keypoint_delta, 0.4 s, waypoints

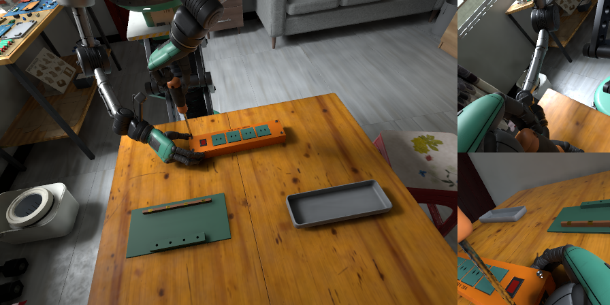R -159 533 476, 78 55 31, 37 0 -93, 68, tips 15 6 124, 23 90 125, 6 89 125, -10 43 56, -22 42 51. L -167 336 505, -4 100 -1, 96 4 -28, 24, tips 14 -27 124, 23 -65 125, 6 -67 126, -10 -43 56, -21 -38 54. Base. Camera 1237, -8 77 64, 99 10 0

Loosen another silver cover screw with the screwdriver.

R500500500505500487495500513t503529497i499483500m500484498r500499500l501499501 L502500493471500495529500525t503473491i498512496m499515494r501501500l501500500 B500500500
